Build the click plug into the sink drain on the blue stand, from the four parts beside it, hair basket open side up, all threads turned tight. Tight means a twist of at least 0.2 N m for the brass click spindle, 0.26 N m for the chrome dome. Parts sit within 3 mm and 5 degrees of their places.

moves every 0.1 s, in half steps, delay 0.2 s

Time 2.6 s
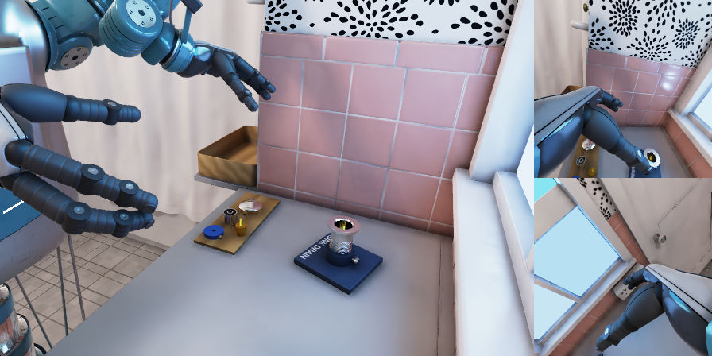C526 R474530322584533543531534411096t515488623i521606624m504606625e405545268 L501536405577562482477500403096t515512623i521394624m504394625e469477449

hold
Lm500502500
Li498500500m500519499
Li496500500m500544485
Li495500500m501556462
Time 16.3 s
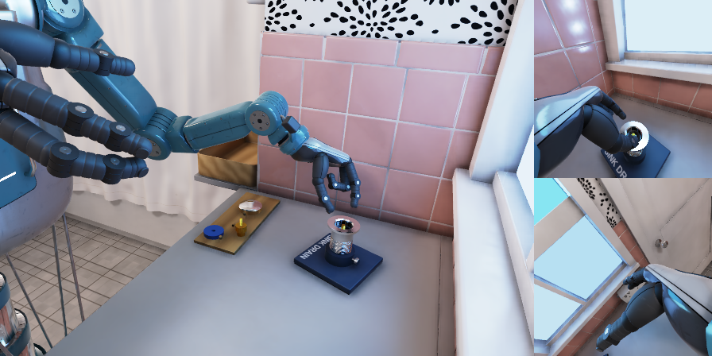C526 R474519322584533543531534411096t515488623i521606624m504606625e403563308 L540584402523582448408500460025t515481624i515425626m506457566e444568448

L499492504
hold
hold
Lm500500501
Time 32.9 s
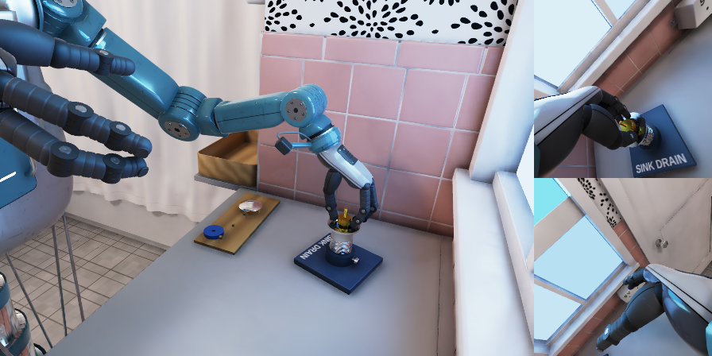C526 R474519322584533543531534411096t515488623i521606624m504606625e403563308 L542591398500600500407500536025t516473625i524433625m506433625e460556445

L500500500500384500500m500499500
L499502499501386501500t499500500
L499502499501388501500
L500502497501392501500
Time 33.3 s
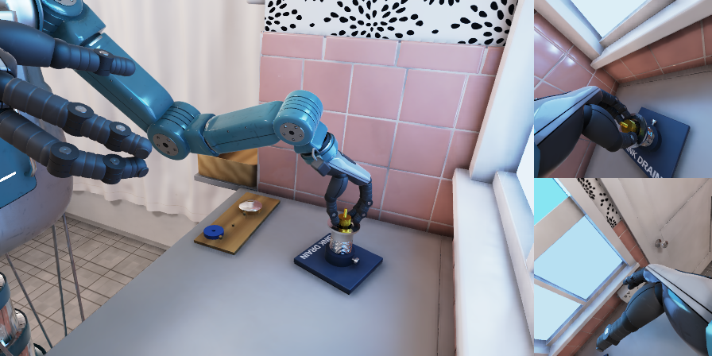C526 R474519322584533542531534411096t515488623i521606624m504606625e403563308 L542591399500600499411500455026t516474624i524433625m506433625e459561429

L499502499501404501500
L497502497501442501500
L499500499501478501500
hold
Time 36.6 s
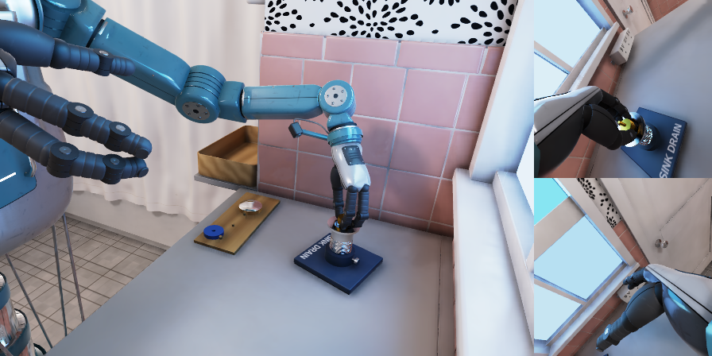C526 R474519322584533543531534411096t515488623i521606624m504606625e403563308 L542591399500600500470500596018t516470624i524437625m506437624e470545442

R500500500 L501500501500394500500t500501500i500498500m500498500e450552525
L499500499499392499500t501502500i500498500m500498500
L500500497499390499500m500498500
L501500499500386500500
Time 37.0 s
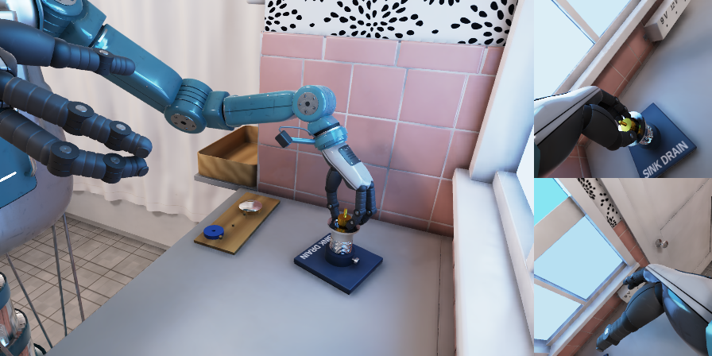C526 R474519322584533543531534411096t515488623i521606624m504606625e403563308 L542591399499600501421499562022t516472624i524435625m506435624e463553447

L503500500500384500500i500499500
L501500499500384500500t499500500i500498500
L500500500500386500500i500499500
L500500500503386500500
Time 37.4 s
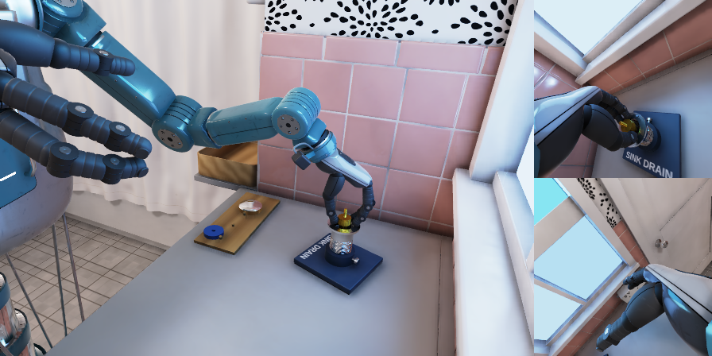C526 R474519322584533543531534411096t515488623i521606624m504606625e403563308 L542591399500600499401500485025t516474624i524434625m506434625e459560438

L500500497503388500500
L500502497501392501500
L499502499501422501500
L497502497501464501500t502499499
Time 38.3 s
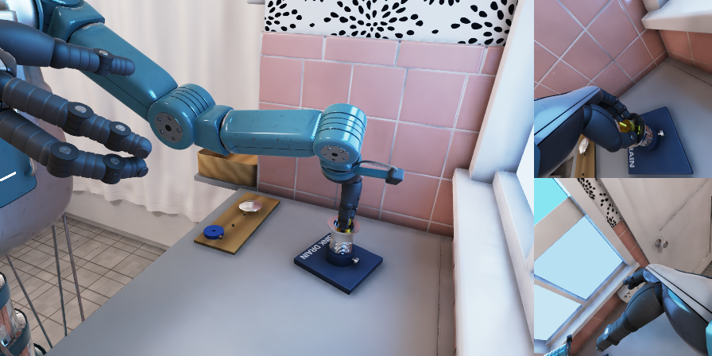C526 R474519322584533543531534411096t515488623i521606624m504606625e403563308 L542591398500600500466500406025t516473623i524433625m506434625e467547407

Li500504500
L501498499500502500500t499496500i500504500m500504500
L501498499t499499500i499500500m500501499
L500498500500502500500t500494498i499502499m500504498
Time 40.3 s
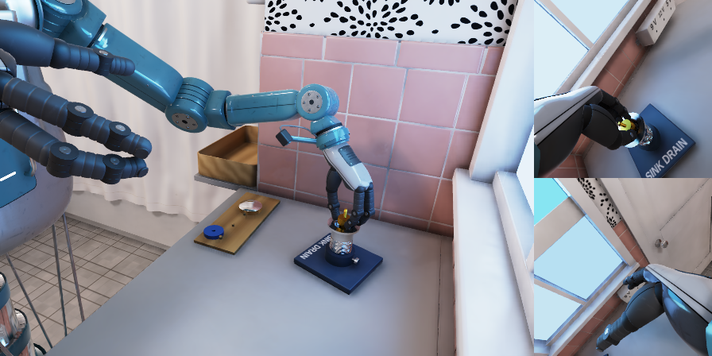C526 R474519322584533543531534411096t515488623i521606624m504606625e403563308 L542591398500600501442499581017t517470624i523438625m506438625e464552446

hold
L501496499500502500500
hold
Lt497487496m500506498
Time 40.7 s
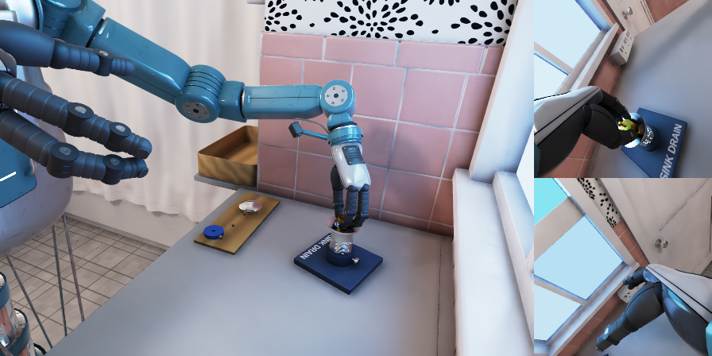C526 R474519322584533543531534411096t515488623i521606624m504606625e403563308 L542591398500600500472500596017t517470624i523438625m506438625e470545442

Lt497488496i500505499
L503498500t498494498i500502499m500503499
L503498500500496500500t501500500i499500500m500500499
L503498500500468500500t500501500i499499500m500499500
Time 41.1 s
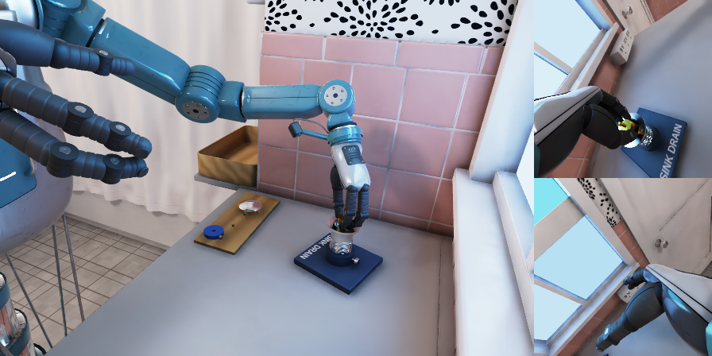C526 R474519322584533543531534411096t515488623i521606624m504606625e403563308 L542591398500600500472500596018t516470624i524438625m506438625e470545442

L503500500501426501500t500501500i500498500m500498500
L500500500500400503500t500501500i500497500m500497500
L499500499499392499500t500502500i500497500m500497500
L500500497499390499500
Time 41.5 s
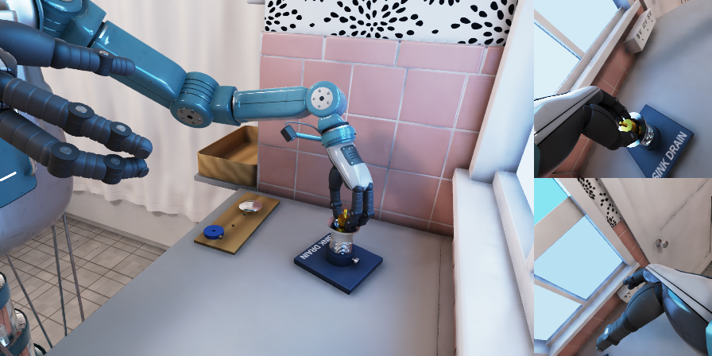C526 R474519322584533543531534411096t515488623i521606624m504606625e403563308 L542591398500600501441499581022t516473625i523436625m506436625e466549445

L500500497499388499500m500498500
L503498500500386500500
L500500500500386500500t499500500i501499500
L500500500500384500500
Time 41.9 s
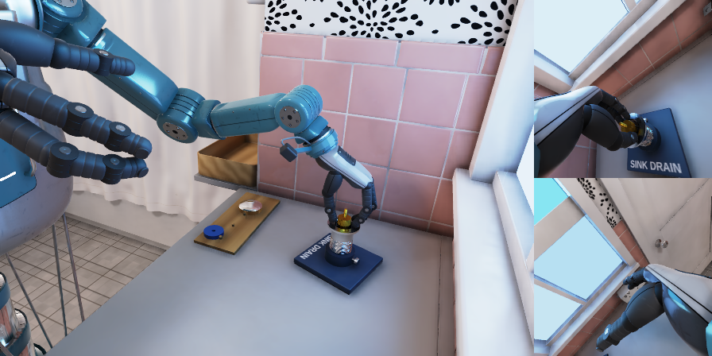C526 R474519322584533543531534411096t515488623i521606624m504606625e403563308 L542591398500600500401500514026t516474625i523433625m506433625e460557444

L500500500501384501500m501499500
L499500499501386501500
L499500499501392501500
L499500499501408501500
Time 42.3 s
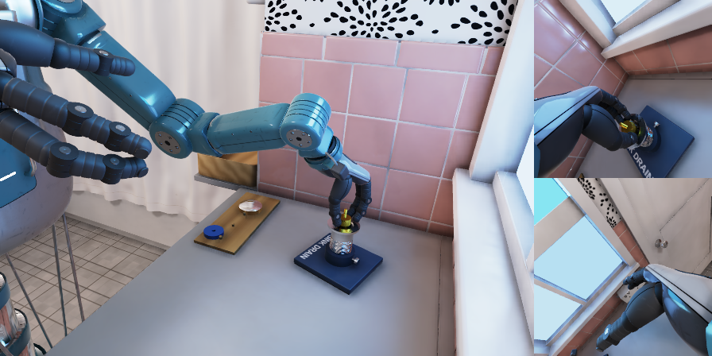C526 R474519322584533542531534411096t515488623i521606624m504606625e403563308 L542591399500600499423500436027t515475625i524432625m506432625e461558425

L497500497501446501500
hold
hold
hold
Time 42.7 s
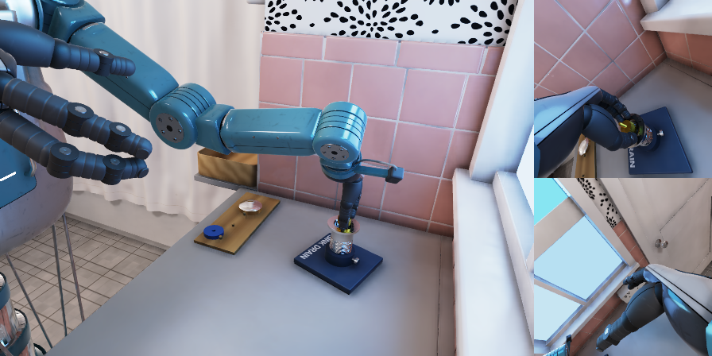C526 R474519322584533542531534411096t515488623i521606624m504606625e403562308 L542591398500600500466500406027t515475625i524432625m507432625e468547408

L500502500t500498500m500501500
Lt500494500i500504500m500505500
L501502501
L501502501500502500500t500495500i500504500m500505500
Lt500498499i500499500m500501500
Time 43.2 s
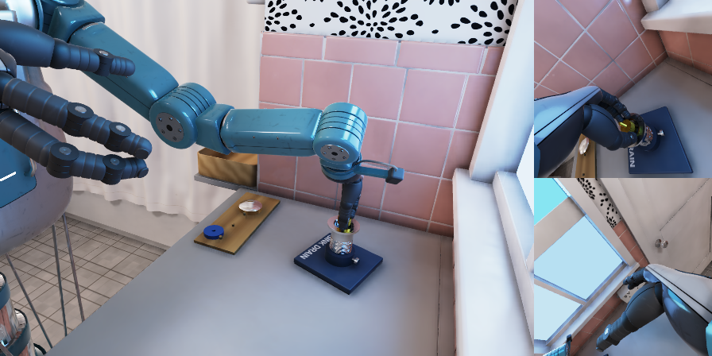C526 R474519322584533543531534411096t515488623i521606624m504606625e403563308 L542591398500600500466500406025t516473625i524433625m507433625e468546408

L500500500500510500500t500493498i499501500m500502499
L501500501500544500500t501487496i499503499m499505498e485538546
L501500501500580500500t501484495i499506498m499507497
L500500503500602500500
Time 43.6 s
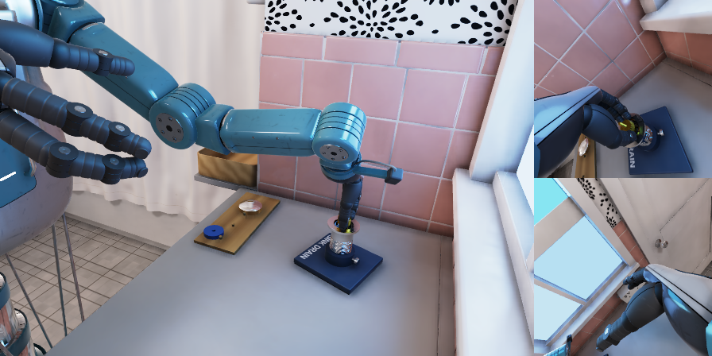C526 R474519322584533543531534411096t515488623i521606624m504606625e403563308 L542591398500600500463500407020t515471625i524435625m507436626e467547409

L500500503500612500500
L500500503500614500500e479522608
L502500504500614500500t499486496
L503500503500616500500
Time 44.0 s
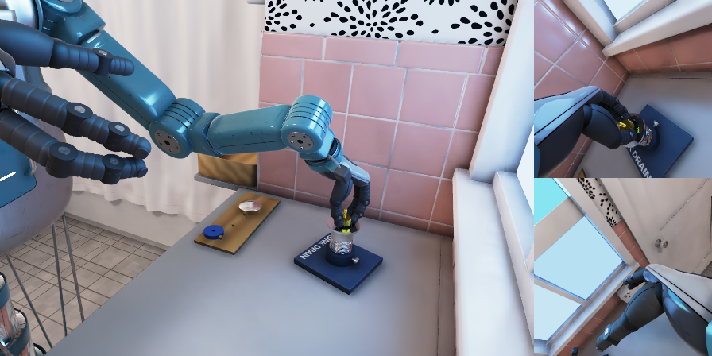C526 R474519322584533543531534412096t515488623i521606624m504606625e403563308 L542591398500600500413499451017t517469624i523438624m506437625e461558426

L503500503499616499500
L503500503499614499500
L503500503499610499500
L504500501497608500500t497486496
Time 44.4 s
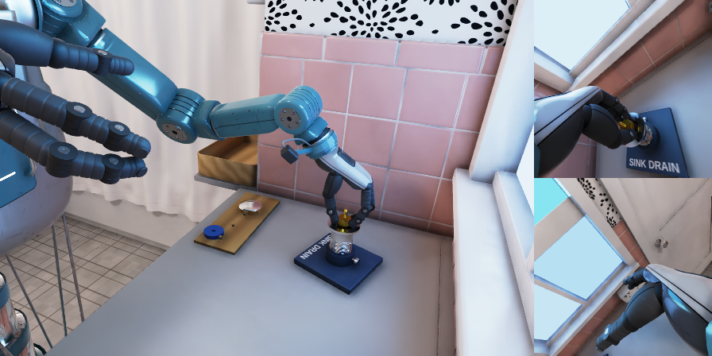C526 R474519322584533543531534412096t515488623i521606624m504606625e403563308 L542591398499600501405499531017t517469624i523438624m506437625e460556445

L506500503499608501500
L504498501499582499500
L504498498499540499500
hold
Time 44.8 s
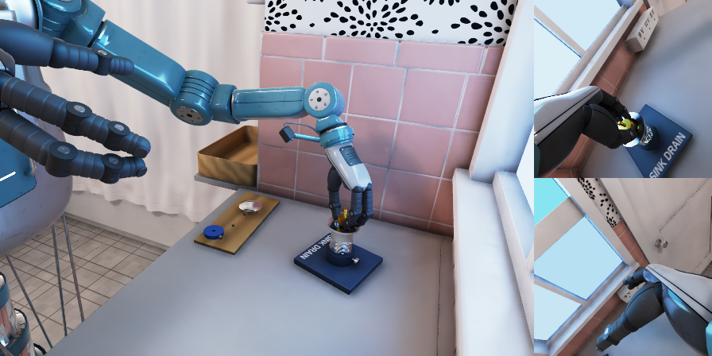C526 R474519322584533543531534411096t515488623i521606624m504606625e403563308 L542591398499600501455499589017t518469624i524437624m506437625e468547446

Lt495486496
L504498498499500499500
hold
L501500499500500500500
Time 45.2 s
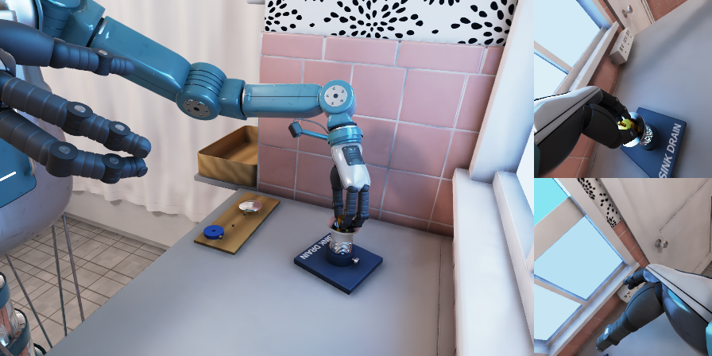C526 R474519322584533543531534411096t515488623i521606624m504606625e403563308 L542591399500600501471499596017t518469624i524437624m506437625e471544443

hold
hold
L503500500
L500500500
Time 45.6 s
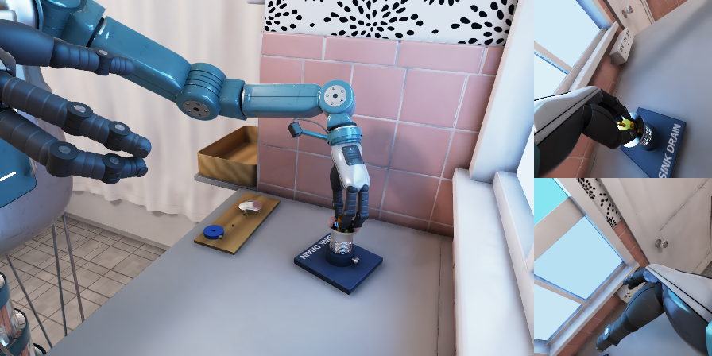C526 R474519322584533543531534411096t515488623i521606624m504606625e403563308 L541591398500600501472499596017t516469624i524437624m506437625e470544443

hold
hold
hold
L500500500
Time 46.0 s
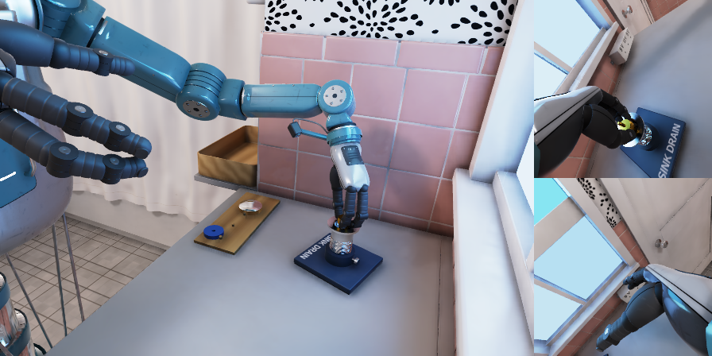C526 R474519322584533543531534411096t515488623i521606624m504606625e403563308 L541591399500600501472499596017t515469624i524437624m506436625e470544443

hold
hold
hold
hold
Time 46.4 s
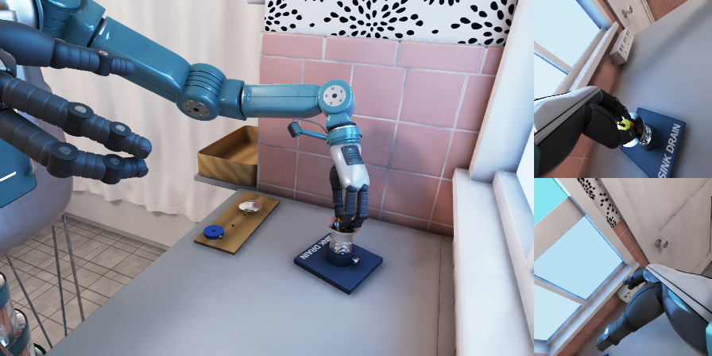C526 R474519322584533543531534411096t515488623i521606624m504606625e403563308 L541591399500600500471500596017t515469624i524437624m506436625e470544443

L504500498500498500500t499494498i500502499m500504498
L507500498500490500500t501500500i500501500m500501500
L506500500500454500500t500501500i500499500m500499500
L504500501499416499500t500501500i500498500m500498500e453554530
L501500501499396499500t499501500i500497500m500497500
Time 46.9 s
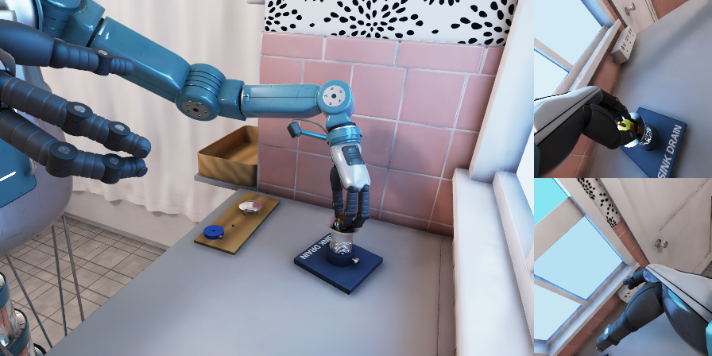C526 R474519322584533543531534411096t515488623i521606624m504606625e403563308 L542591398499600501465499594019t516471625i524437624m506436625e470544443

L500500500499390499500
L500500497500388500500t500501500
L500500497500386500500m500499500
L501502499500386500500i500502500
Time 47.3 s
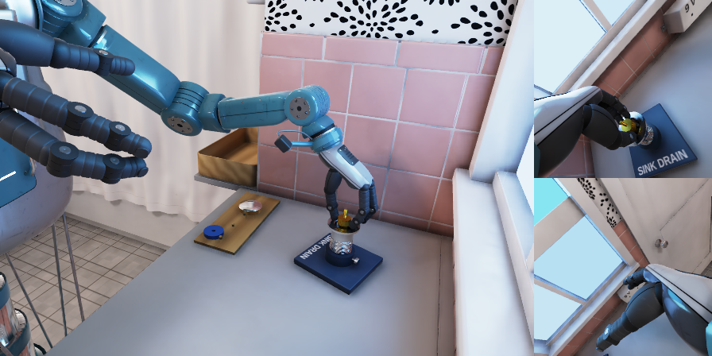C526 R474519322584533543531534411096t515488623i521606624m504606625e402562308 L542591399500600500411500545024t515472625i524434624m506433625e461554447

L501500499501386499500t501500499
L499500499503384500500
L500500497501384501500
L500500497501388501500t501498500
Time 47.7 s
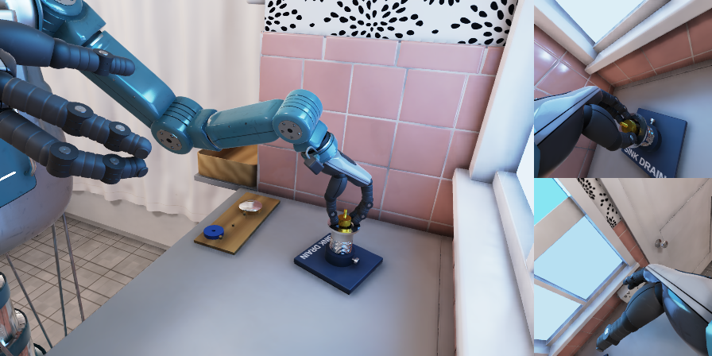C526 R474519322584533542531534411096t515488623i521606624m504606625e403562308 L542591399500600499406500465025t514474624i524435625m506432625e460559434

L500500500501394501500e541430405
L499500499503422500500
L499500499503464500500t500498500
hold
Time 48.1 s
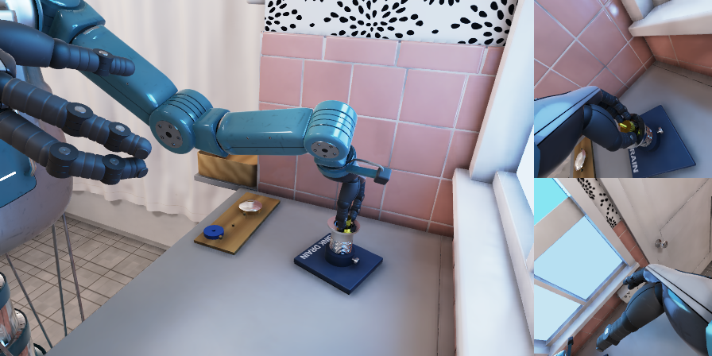C526 R474519322584533542531534411096t515488623i521606624m504606625e403563308 L542591399500600499458499409025t515474624i524436624m506432625e466550412

L499500501500500500500
hold
Lt500498499
Lt500499500i500501501m501503500
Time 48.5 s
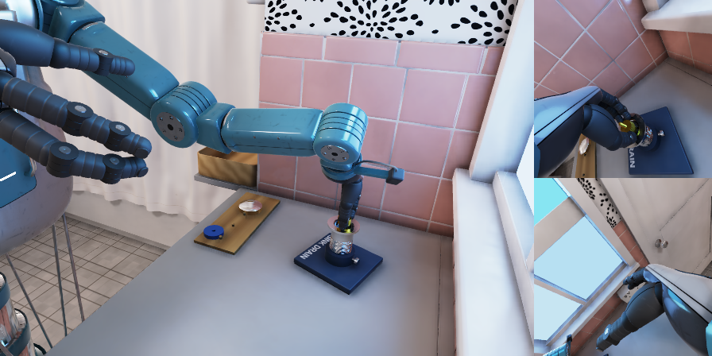C526 R474519322584533543531534411096t515488623i521606624m504606625e403563308 L542591398500600500466500406024t515473624i524436624m506432625e468546408

Lt500499500i500502501m501505500
L499500499t500501500i500503500
L499500499500502500500t500498500i499500500m499500500
Lt500493499i499501499m499501499
L500500500500502500500t501488497i499504499m499503498
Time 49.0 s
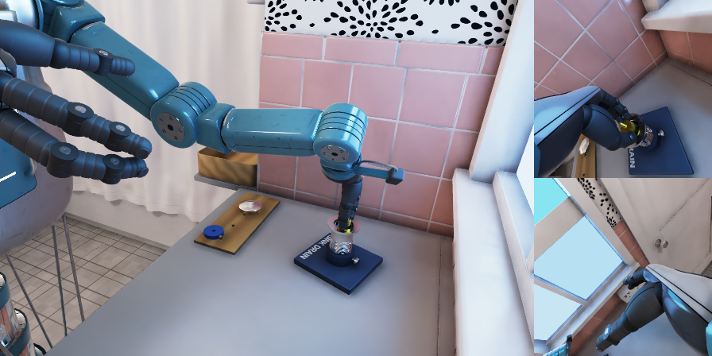C526 R474519322584533543531534411096t515488623i521606624m504606625e403563308 L542591398500600500466500406021t515473624i524437625m507436625e468546408

L500500500500512500500t501486496i499506498m500505498
L501500501500544500500
L500500503499578501500i499508498m500506498
L500500503500594500500e470554592
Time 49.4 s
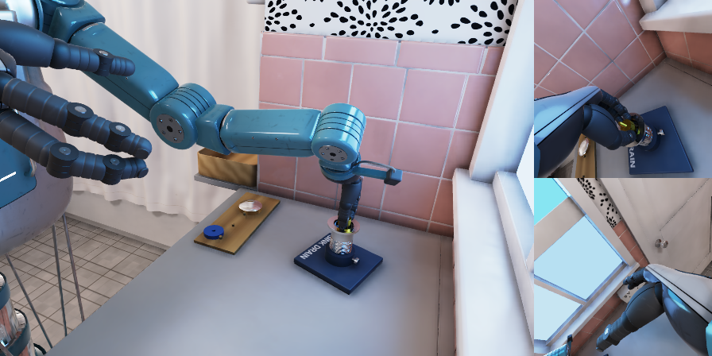C526 R474519322584533543531534411096t515488623i521606624m504606625e403563308 L542591398500600500462500407018t515470624i523437625m506436624e467548409

L501500501500598500500t500487496
L500500500500598500500i499506498
L500500500500598500500
L499500501500600500500
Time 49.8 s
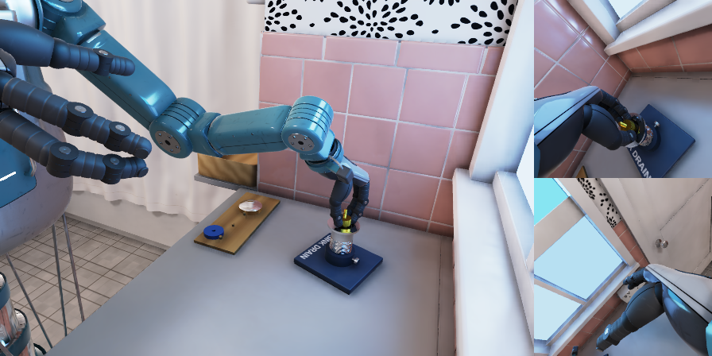C526 R474519322584533543531534412096t515488623i521606624m504606625e403562308 L542591398500600500416500447018t516471624i523438625m506438624e462558426

L500500503499600501500
L501500501499598501500
L501500501497598500500
L501500501497598500500
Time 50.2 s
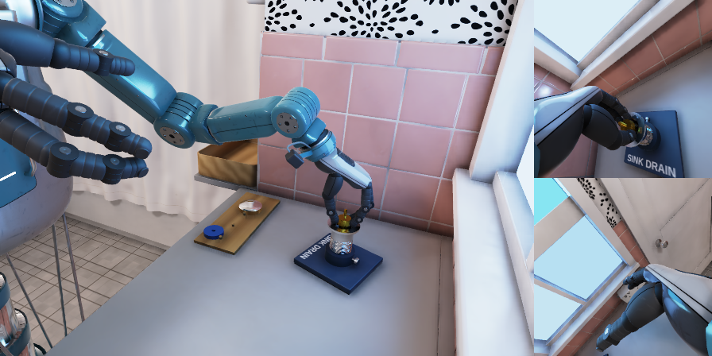C526 R474519322584533543531534412096t515488623i521606624m504606625e403563308 L542591398500600501401500515018t516470624i523438625m506437624e459558442

L501500501499598501500
L501500501500598500500
L501498501499590499500
L500498500497554500500
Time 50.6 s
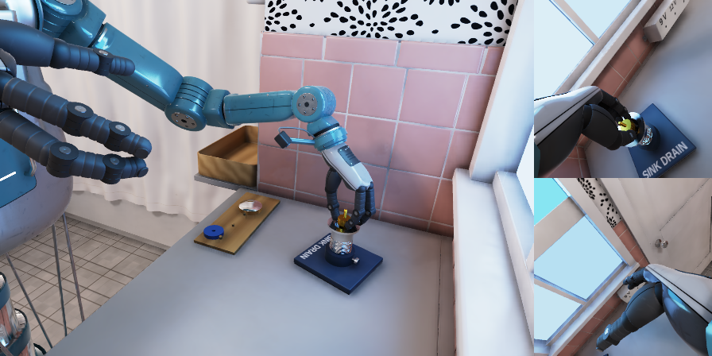C526 R474519322584533543531534411096t515488623i521606624m504606625e403563308 L542591398500600501435499576018t516470624i523438625m506437624e464551448

L501498499499520501500
hold
hold
hold
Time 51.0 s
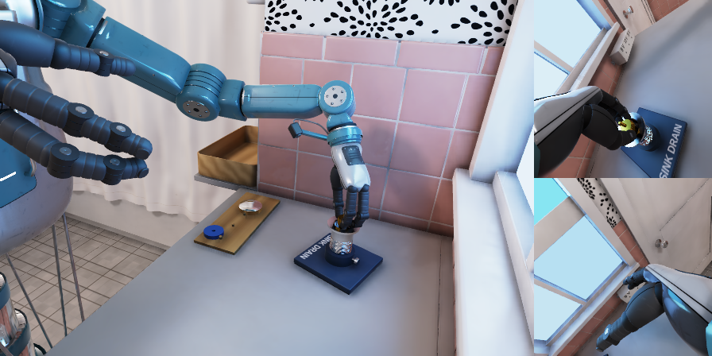C526 R474519322584533543531534411096t515488623i521606624m504606625e403563308 L542591398500600500472500596018t516470624i523438625m506437624e470544443

Lt498487497m500504499
Lt499491498i500505499m500503499
L500498500500498500500t500497500i500501500m500501500
L501500501500486500500t501500500i500499500m500499500
L501500501500448500500t500501500i499498500
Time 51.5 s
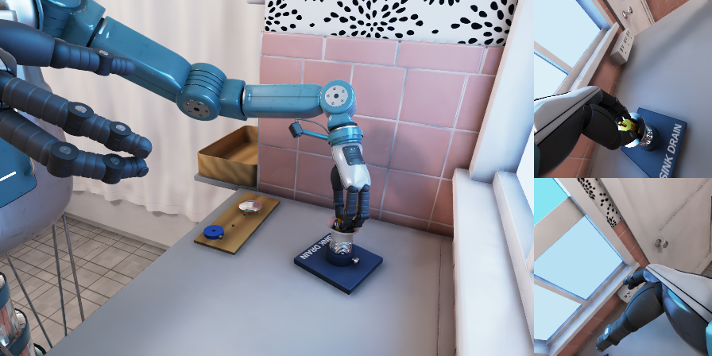C526 R474519322584533543531534411096t515488623i521606624m504606625e403562308 L542591398500600500472500596018t516470624i524438625m506437625e470544442

L500500500500412500500t500501500i500498500m500498500e452556529
L499500499500394500500t500501500i500498500
L500500500500388500500t500501499
L501500499500386500500e472544466
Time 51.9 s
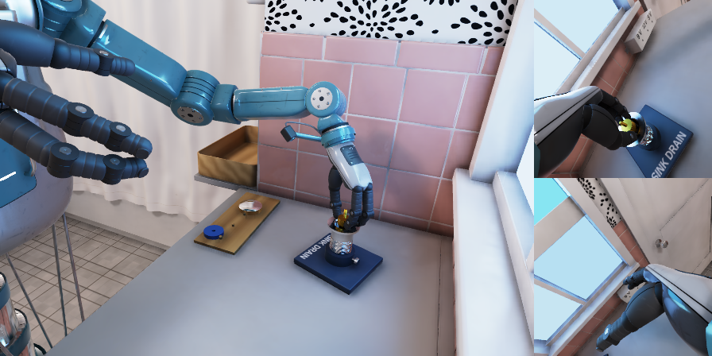C526 R474519322584533543531534411096t515488623i521606624m504606625e403562308 L542591398500600500441500581022t516472625i523435625m506436625e465550447

L501500499500384500500i500499500m500499500
L500502500500384500500m500498500
L500500500501384499500i500499500
L500500500503384500500t500500501
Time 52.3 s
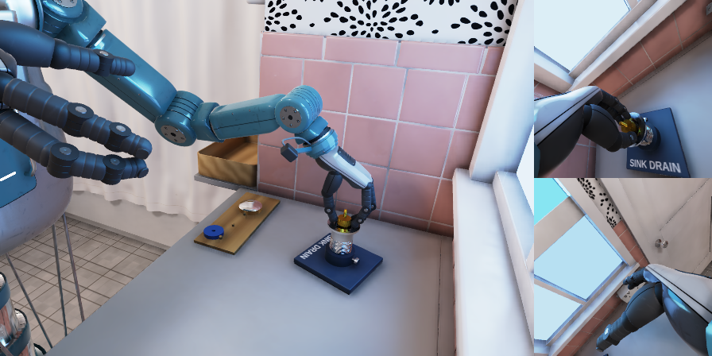C526 R474520322584533543531534411096t515488623i521606624m504606625e403563308 L542591398499600500401499512024t516473624i524434625m506435625e459559441

L500500497501386501500
L500500497501390501500e539444405
L499500499501396501500
L497500500504430501500
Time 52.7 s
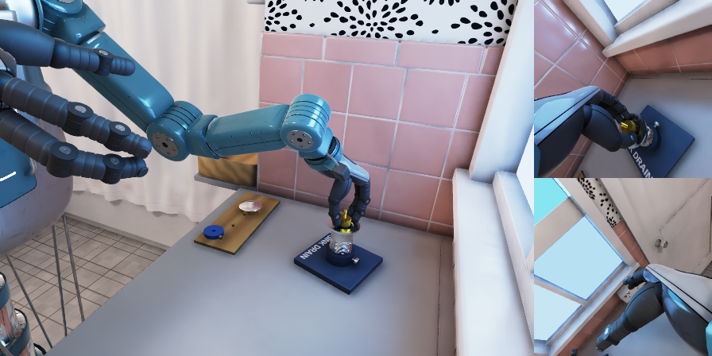C526 R474519322584533542531534411096t515488623i521606624m504606625e403563308 L542591399500600499424499435026t515474624i524433625m506433625e461558420

L497500497501472501500
L500500500500494500500
Li500499500
L500500500t500501500
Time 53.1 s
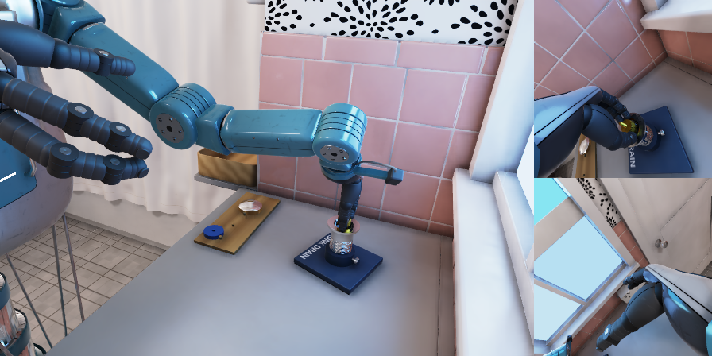C526 R474519322584533543531534411096t515488623i521606624m504606625e403563308 L542591398500600500466500406026t515474625i524433625m506433625e468546408

Lt500495500i500504500m500504500
L500500500500502500500t500494500
L500500503i500505500m500504500
L500500503500502500500t500497499i500500499m501500500
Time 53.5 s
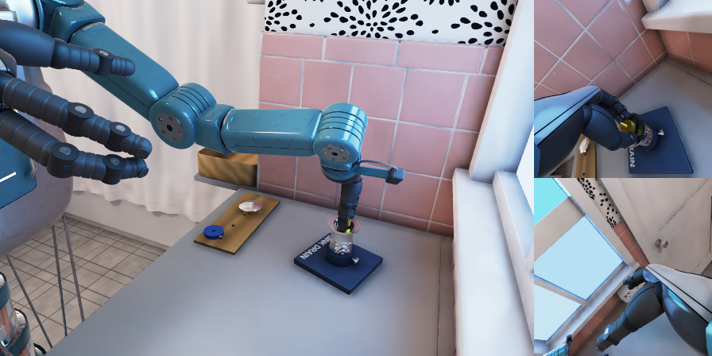C526 R474519322584533543531534411096t515488623i521606624m504606625e403563308 L542591398500600500466500406025t515473625i524433625m506433625e468546408

Lt500492497i500502499m500502499
L501502501500502500500t501486496i499504499m500504498
L501500501500518500500t501485496i499505499m499505498
L501500501500554500500t501485496i499505499m500506498
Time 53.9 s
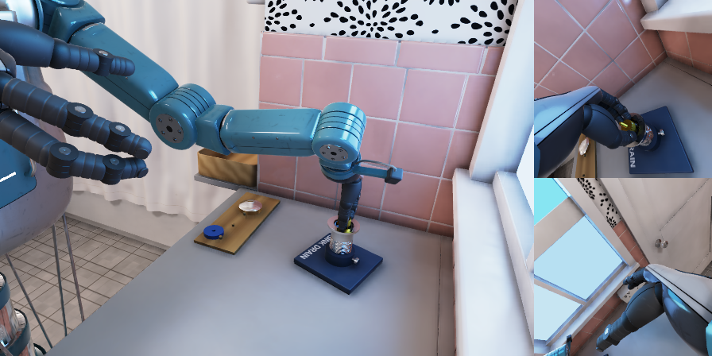C526 R474519322584533543531534411096t515488623i521606624m504606625e403563308 L542591398500600500465500406020t516471625i524436625m507436625e468547408

L502500504500588500500i499506498
L502500504500608500500e467554603
L500500503500614500500
L501500501500616500500
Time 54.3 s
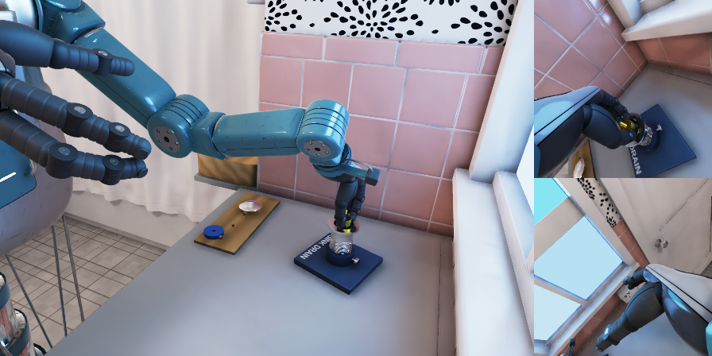C526 R474519322584533543531534412096t515488623i521606624m504606625e403563308 L542591398500600500435499424018t516470624i523437625m506437625e463555417

L501500501500616500500
L501500501499616499500
L501500501499614499500
L501500501499612499500
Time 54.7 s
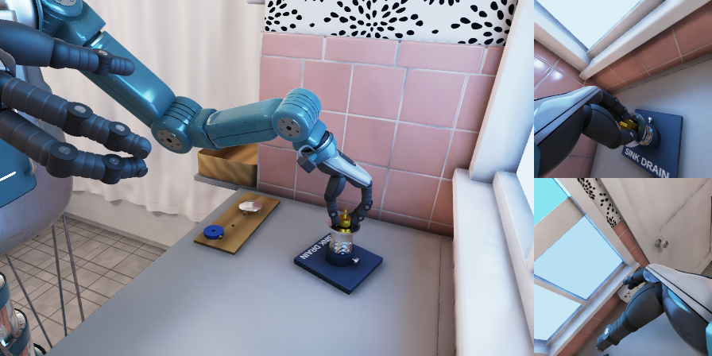C526 R474519322584533543531534412096t515488623i521606624m504606625e403563308 L542591398499600501400499496018t517470624i523437625m506437625e459559438

L501500501497610500500t498486496
L501500501499610501500
L501500501500606500500
L503498500499570499500
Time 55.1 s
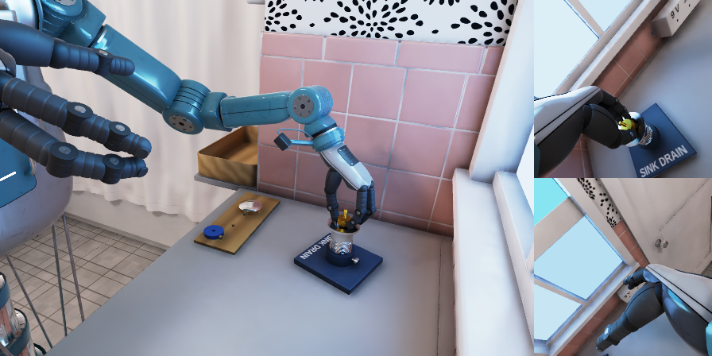C526 R474519322584533543531534411096t515488623i521606624m504606625e403563308 L542591399499600501428499570018t517470624i523437625m506437625e463552448

L501498499499530499500
hold
hold
hold
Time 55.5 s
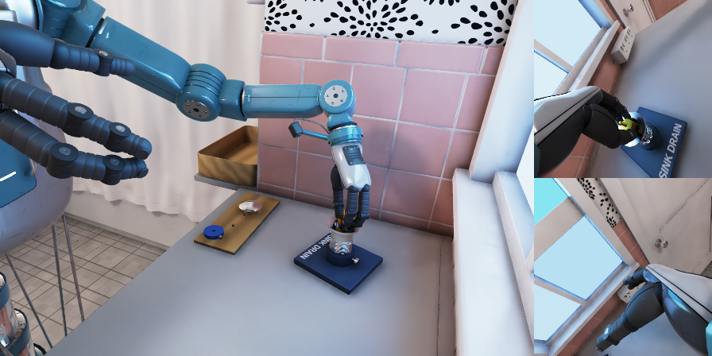C526 R474519322584533543531534411096t515488623i521606624m504606625e403563308 L542591399500600501471499596018t517469624i523437625m506437625e470544442

L501498501497498500500t498492498i500503499m500503499
L501500501499488499500t500499500i500501500m500501500
L501500501500452500500t500501500i500499500m500499500
L500500500501416501500t500501500i500498500m500498500
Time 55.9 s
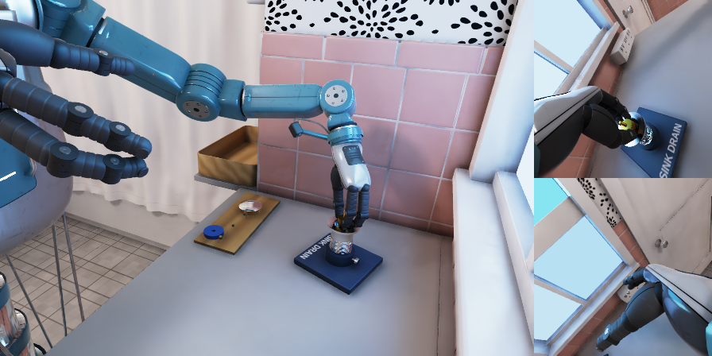C526 R474519322584533543531534411096t515488623i521606624m504606625e403563308 L542591399500600500470500595018t517470624i524436625m506437625e470544442

L500500500500396500500t500502500i500498500m500497500
L499500499499392499500i500498500
L500500497499390499500t500502500i499498500
L501500499500386500500t500502500e484538444
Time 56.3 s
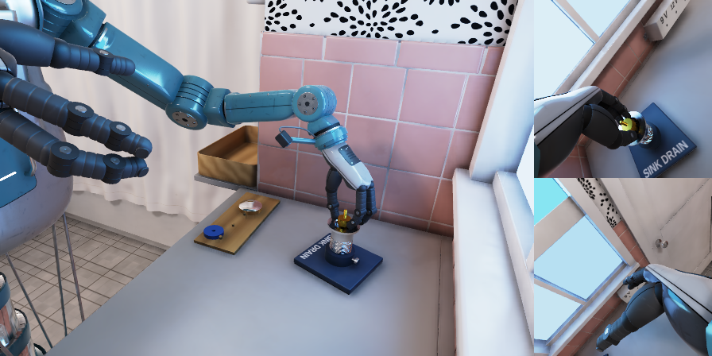C526 R474519322584533543531534411096t515488623i521606624m504606625e403563308 L542591399500600501421499562023t517472625i524434625m507434625e463551449

L501500499500384500500i499500500m500499500
L500502500500384500500i500501500
L500502500500386500500
L499502499501386501500
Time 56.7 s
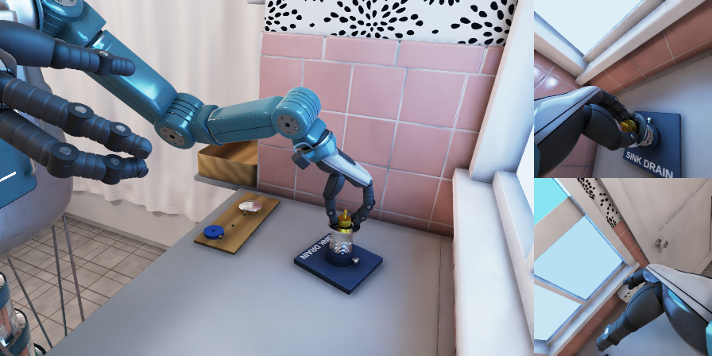C526 R474519322584533543531534411096t515488623i521606624m504606625e403563308 L542591399500600499401500485026t516474625i523433625m507433625e460559439

L499500499501388501500
L500500497501392501500t500499499
L499500499503422503500
L497500497503464503500
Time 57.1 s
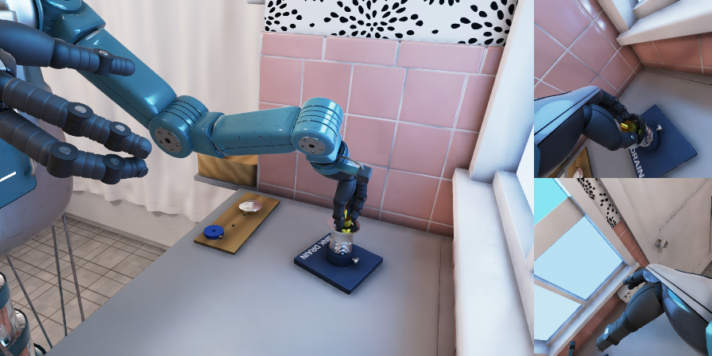C526 R474519322584533542531534411096t515488623i521606624m504606625e403563308 L542591399501600499443499418027t516475625i523433625m507432625e464555418

L497500500t499500500
hold
Li500499500
L500502500500500500500t499498500i501502500m500503500
